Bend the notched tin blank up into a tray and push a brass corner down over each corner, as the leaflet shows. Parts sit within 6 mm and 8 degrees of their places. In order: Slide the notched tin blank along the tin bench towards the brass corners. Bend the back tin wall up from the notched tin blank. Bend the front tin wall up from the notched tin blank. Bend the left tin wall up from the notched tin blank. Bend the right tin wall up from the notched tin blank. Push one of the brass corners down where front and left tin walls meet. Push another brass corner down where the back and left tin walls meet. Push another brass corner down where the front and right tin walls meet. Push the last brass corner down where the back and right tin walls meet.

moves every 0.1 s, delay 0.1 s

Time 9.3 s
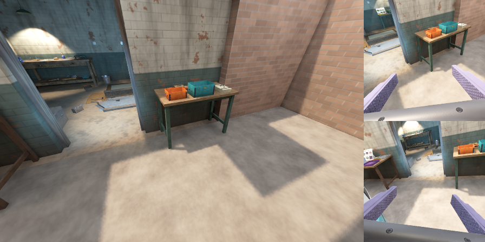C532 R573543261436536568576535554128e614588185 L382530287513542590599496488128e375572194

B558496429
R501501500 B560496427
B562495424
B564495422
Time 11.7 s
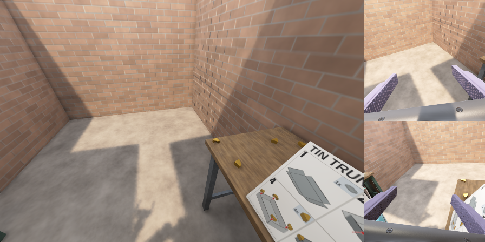C533 R573543261436536568576535554128e613588185 L382530287513542590599496488128e375572195

B538499454
R500500500 B534498459
B529499464
B525499469
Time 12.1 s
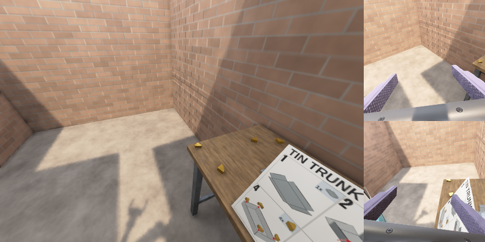C533 R573543261436536568576535554128e613588184 L382530287513542590599496488128e375572196

L499500498 B522500474
B518500479
B513500484
R499500500 B508500489
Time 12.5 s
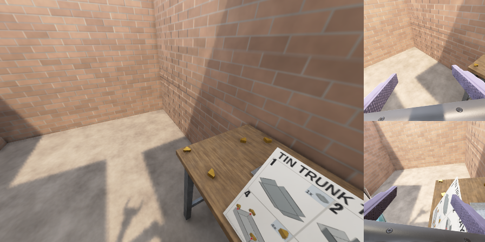C533 R573543261435536568576535554128e613588184 L382530287513542590599496488128e375572198

B504500495
L499500499
hold
hold
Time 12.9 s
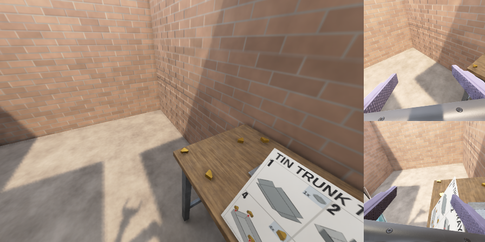C533 R573543261435536568576535554128e613588185 L382530286513542590599496488128e375572200

hold
hold
B501500496
B503500485
B506500471
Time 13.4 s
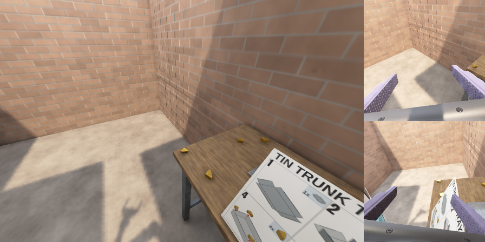C533 R573543261435536568576535554128e613588185 L382530286513542590599496488128e375573200

L501500502 B510500458
R501500500 B512499446
B514499437
L501500500 B515499432
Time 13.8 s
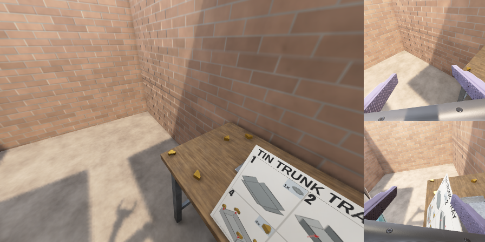C533 R573543261436536568576535554128e614588185 L382530287513542590599496488128e375572200

B516499430
B515499430
B514499433
B513499439
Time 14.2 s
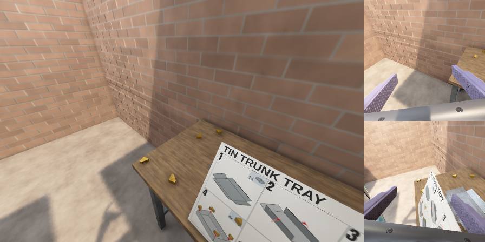C533 R573543261436536568576535554128e613588185 L382530287513542590599496488128e375572200

B512499448
B509500460
B506500473
R499500499 L499500498 B502500487
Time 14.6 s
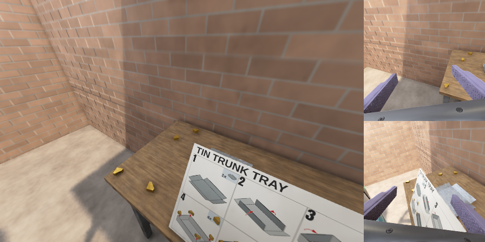C533 R573543261436536568576535554128e613588184 L382530287513542590599496488128e375572200

R499500500 L499500498
hold
hold
hold
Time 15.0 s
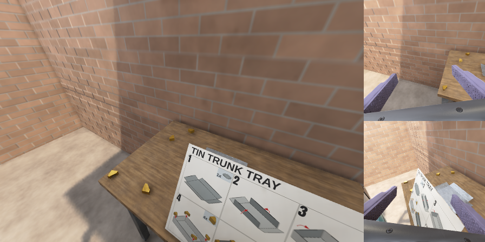C532 R573543261435536568576535554128e613588185 L382530287513542590599496488128e375573200

hold
hold
L506490520499506504460
L513481540498512508460
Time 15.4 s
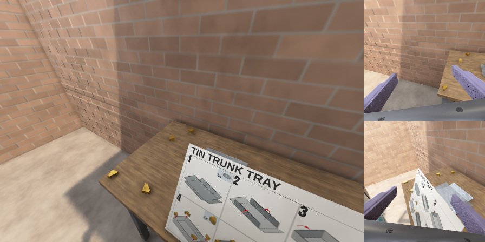C533 R573543261435536568576535554128e613588185 L382530288513542590599496487128e375573200

L517481547498514509460
L518483545498514508500e480467539
L522487544498513507460e484470542
L525492545498512507460
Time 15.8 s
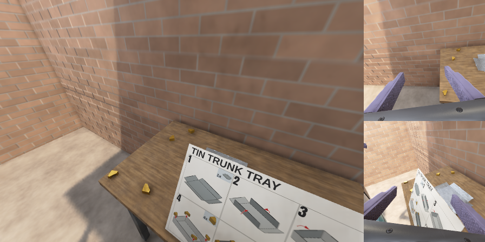C533 R573544261435536568576535554128e613588185 L390522308527548583593508465088e365557215

L528496545498512506460
L530499543498512506460
L531503540498511505462
L534507539497510505500
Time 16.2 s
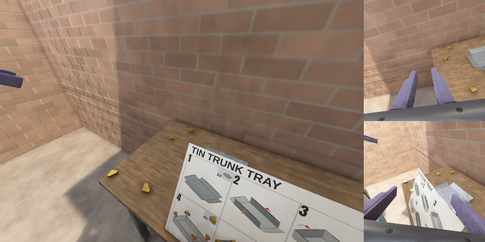C533 R573543261436536568576535554128e614587185 L403520328537555575584515447024e361544233

L535509537497510505500
L536512536498510504500
L537515533498510503500e509487531
L538518529497510503500e511486531
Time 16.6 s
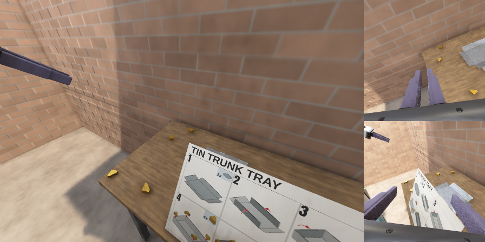C533 R573543261436536568576535554128e614588185 L419525344545562565573517434014e364536250

L539519528497510504500
L540521527497509504500
L541524524497509503500
L541526520497509502500
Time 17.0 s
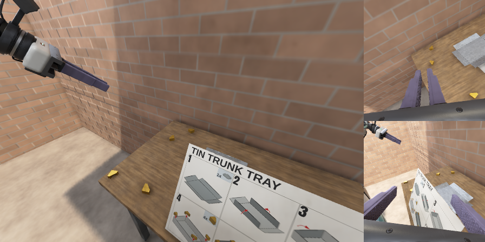C533 R573543261435536568576535554128e613588185 L437534357550568554561517422014e370531265

L541527517497508502500
L542528516497508503500
L542528515497509503500
L542529513497509502500e524499527
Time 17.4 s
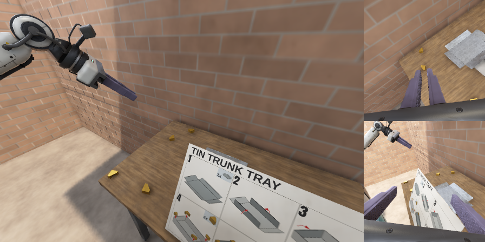C533 R573543261436536568576535554128e613588185 L456547364554573543549514414014e378531279

L542530508498508502500
L541531504498508502500
L542533502497508502500
L542532502497508502500
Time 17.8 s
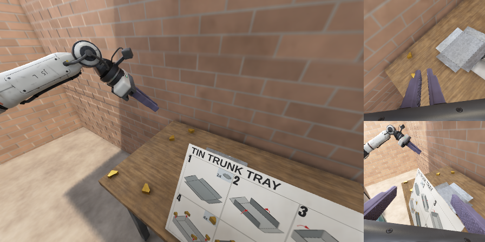C533 R573544261436536568576535554128e613588185 L474561368556576532537512408014e389532290

L542532500498508502500
L541532498498508501500
L541532493498507501500
L541532489498507501500
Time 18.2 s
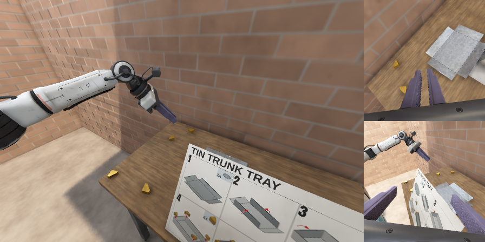C533 R573544261436536568576535554128e613588185 L493576367558579521524508403014e402536299

L541532488498508501500
L540533488498508501500
L540532487498508501500e530510510
L540531485498507501500
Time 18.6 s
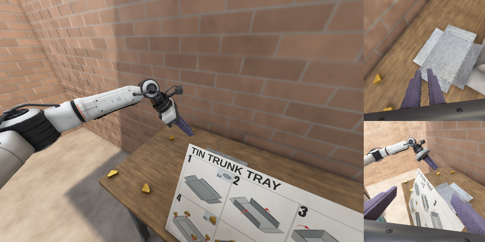C533 R573543261436536568576535554128e613588185 L512590362558581511512505401014e414542305

L539529481498507501500
L538529477499507501500
L538528475499506500500
L538528475499506500500
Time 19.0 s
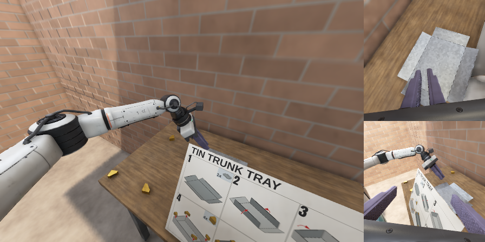C533 R573543261436536568576535554128e614588185 L529603353557582503501503400014e427547308

L535530476499506500500
L531531479499506500500
L519535487499505500500
L508535495499504500500
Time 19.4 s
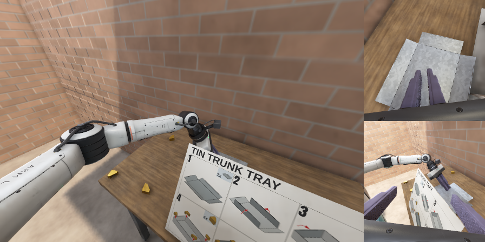C533 R573543261436536568576535554128e614588185 L544617343557582496491501400014e440554308

L502522499
L500507499
hold
hold
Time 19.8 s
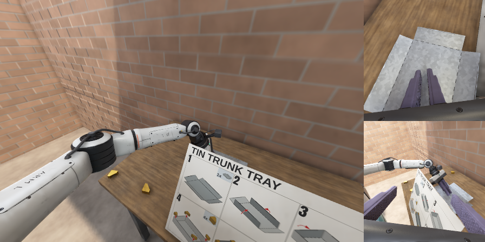C533 R573543261435536568576535554128e614588185 L545625342557582494489500401014e444560307

L500509501
L500518501
L498520499
L495516500
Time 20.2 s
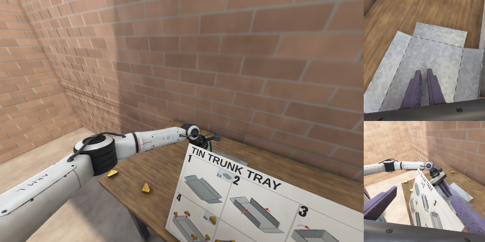C533 R573543261435536568576535554128e614588185 L545630342557582493489500401014e445562306

L486515505
L475515512
L466516518
L465516519
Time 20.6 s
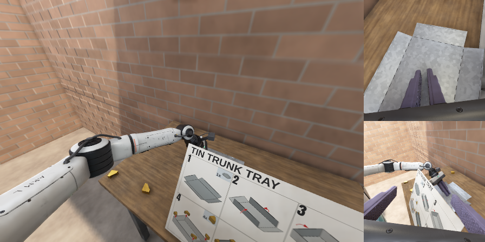C532 R573543261435535568576535555128e613588185 L540630346560580494489500401014e441563306

L466516518
L466516518
L465516518
L467516517
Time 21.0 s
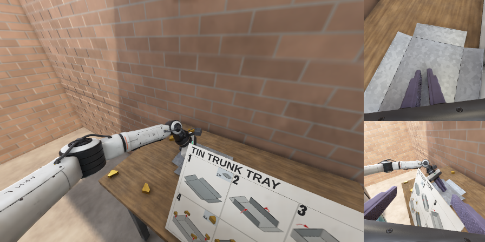C532 R573543261435535568576535555128e613588185 L529630353560580493489500401014e436564306

L477516511
L486516505
hold
hold
R494488510505495504460 L495507501
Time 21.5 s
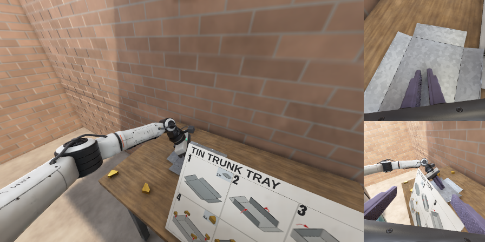C532 R573543261435535568576535555128e613588186 L523630356560580493489500401014e433564306

R489476517510490508460 L499496500
R488472519511489509460 L502477499
R491471516512490510500 L505459499500500501536
R498471516512493512460 L511464497
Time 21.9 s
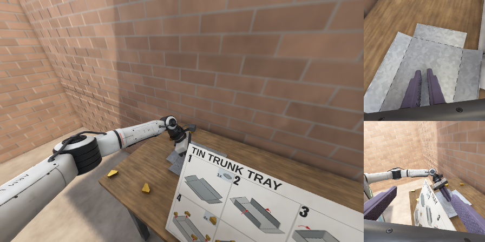C533 R569535266425522562565535567125e616587189 L523626355557582494489500401014e433560306

R506472519512496513460 L519479496
R512472520512498514460 L525491495
R516472520511499515468 L527500494
R520476524509502516500 L524511494
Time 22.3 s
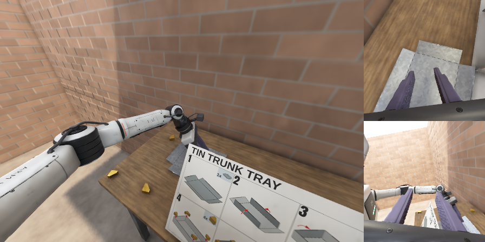C533 R571522274418495557553532579045e617588196 L531615354557582493489499401050e437555308

R524481528508505516500 L518522496
R528484532507506516500e494509511 L510532499
R530487535505507517500 L503537500
R530492539503509516500 L500528499
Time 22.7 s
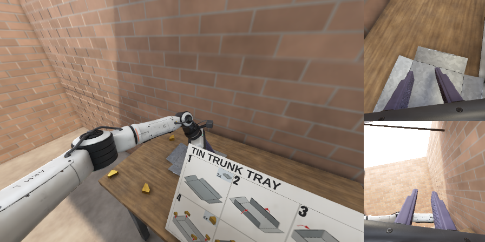C533 R581513287425468558548534580032e616592202 L539624352557582493489499401050e446559306

R529497543502510515500 L500516498501500500500
R527504547499511514500 L499513497
R526511551497512513500 L499518496
R524514552496512513500 L499522495
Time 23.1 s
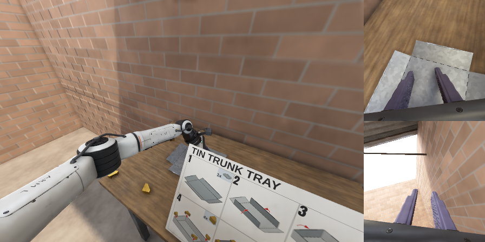C532 R594511306443451566550544575032e614596210 L540630352558581494489500401050e447563306

R522516553495512512500 L499524495
R515521553492511510500 L499525494
R508527552489510508500
R504530552488509507500
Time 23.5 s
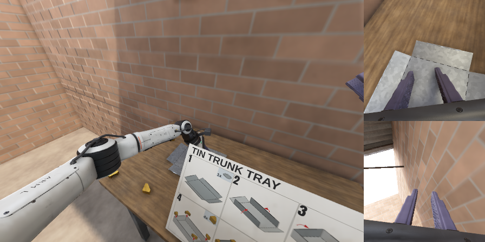C532 R602518329464449578553558562032e613597217 L540630353559580494489500401050e447564306

R503531551488509506500
R500533550488508506500
R496535547487507505500
R490539542485505503500e528452515
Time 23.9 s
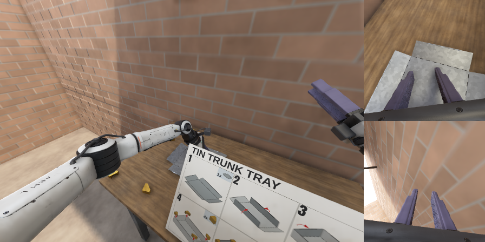C532 R602531351480460589553572544032e620588222 L540630353559580494489500401050e447564306

R487543537484504502500e520457519
R486546537483503501500e511465525
R484546535483502500500
R480547530483501500500
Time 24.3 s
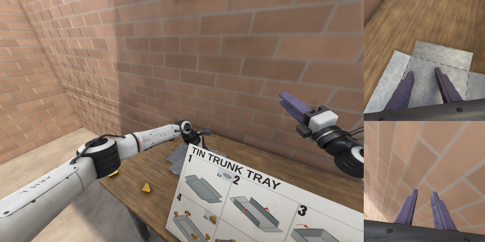C532 R596548368487480597553581524032e627572231 L540630353559580494489500401050e447564306

R477549525482499499500
R474550519482497498500 L500525494
R472551513481495497500
R470553510481494497500
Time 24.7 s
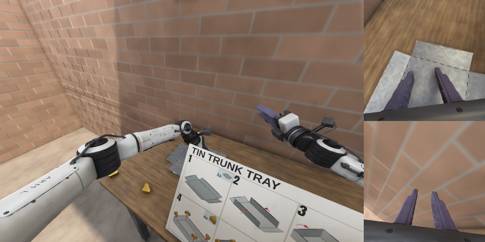C532 R585568378486505599555584503032e627563244 L540631353559580494489500401050e447564306

R471553507482494497500
R471552496484492496500
R473550485485490496500
R475550479486489496500
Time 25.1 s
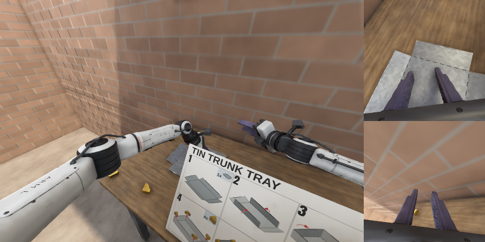C532 R572590379477531592560579488032e624555253 L540631353559580494489500401050e447564306

R477550478487488496500
R482553483487488496500
R490553489488489496500
R496545495491493497500
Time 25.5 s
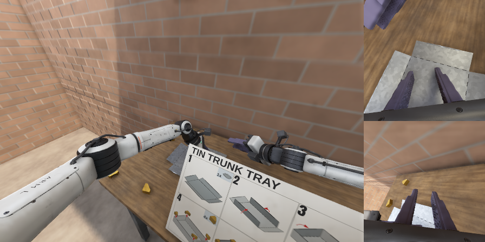C532 R562612370465550579568572485032e621548258 L540631353559580494489500401050e447564306

R500535499495497499500
R501521500
R501509501
hold
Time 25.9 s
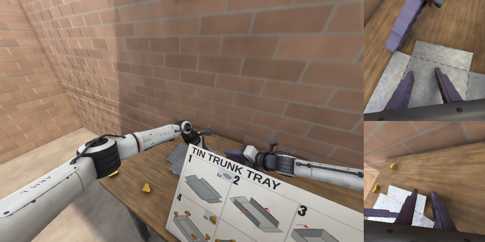C532 R561627368461557572571569484032e617548264 L540631353559580494489500401050e447564306

hold
R491502506499499500500
R482502509
R485502508500500500500
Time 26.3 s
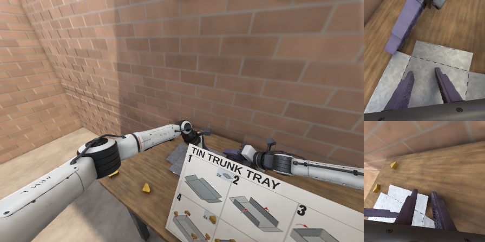C532 R558626369460557572571569484032e616548265 L540631353559581494489500401050e447564306

R490501504
R491496504
R490490504
R488483502
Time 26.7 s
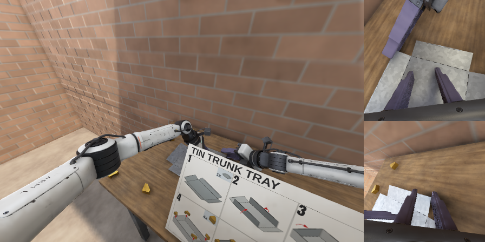C532 R557626370463559572572567482034e614547267 L539630353559581494489500401050e447564306

R486478501
R489489504502498503507
R492503508
R493506507
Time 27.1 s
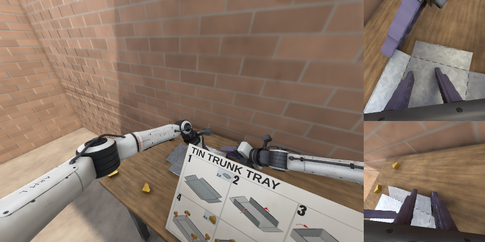C532 R556624370463559572572567482034e614544267 L539631353559581494490501401049e446564306

R493502503
R492493499 L501525494
R489485496
R487482493
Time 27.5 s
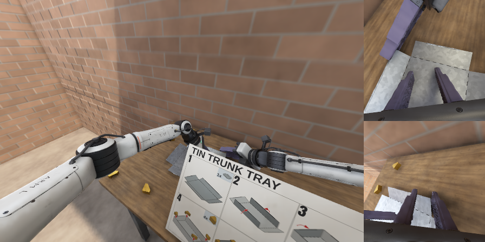C532 R555624370463558572572567483034e614547267 L539630353559581494490500401049e446563306

R486483492
R486487491
R485489489
R485491489
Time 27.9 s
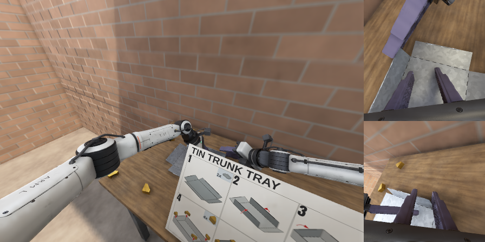C532 R553620366464559573572567482034e616545265 L539631353559581494490500401049e446563306

R485494490
hold
R488496497
hold
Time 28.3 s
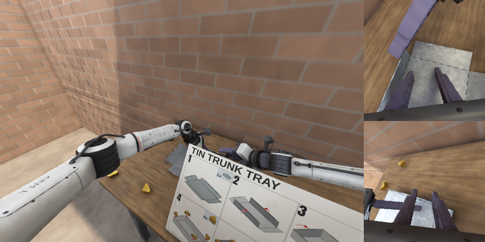C532 R552619363464558573572567482034e618546262 L539631353559581494490500401049e446563306

hold
R494497500
R500496502 L501523494
R506492502 L501511496
R511489500 L500497498499500502500
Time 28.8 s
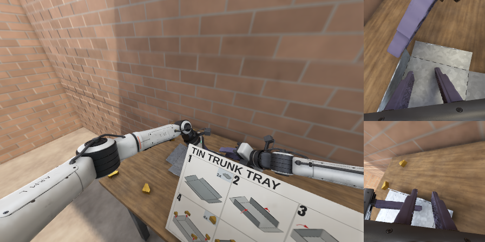C532 R552619364462558572571568484033e618545262 L539631353559581494490500401050e446563306

R509494499 L500484498495495500500
R503497499 L501473499492488497500
L499473499490486497500
R500500500500499499518 L497477500489486497470
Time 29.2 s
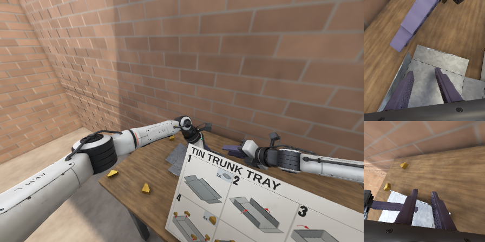C533 R554615363461557572571569484032e619540260 L539624351560580493498493400050e443560306

R497493500501493496500 L494482498489486497500
R492485499503487493500 L490486495489486497500e475494500
R486487498504485491500 L484491493489486496500
R480495498504484490500 L480496492489486496500
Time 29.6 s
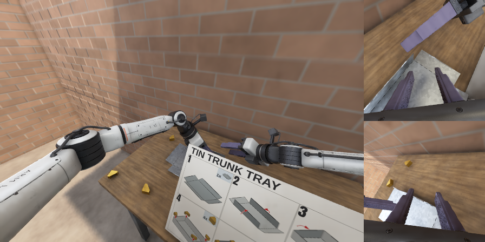C533 R553612362457558569576565493050e617532263 L536616350564576494520476405049e435557307

R475501498504484491500 L478499491489486497500
R472503497503484491500 L477499491489486497500
R472503496503484491500 L477499491489486497500
R472502497504484491500 L476500491489486497500
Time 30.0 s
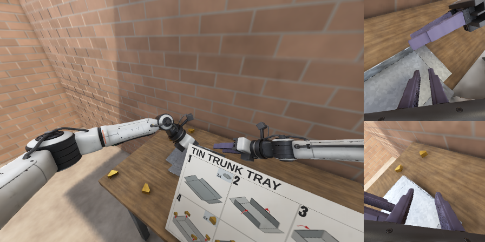C533 R542611361449561561583553517050e608524269 L527614346569572497538460417020e419558305

R473503497504485491500 L477500491489486496500
R473503496504485491500 L477500491489486496500
R473504496504484491500 L477500491488486497500
R473504497503484491500 L477500491488486497500
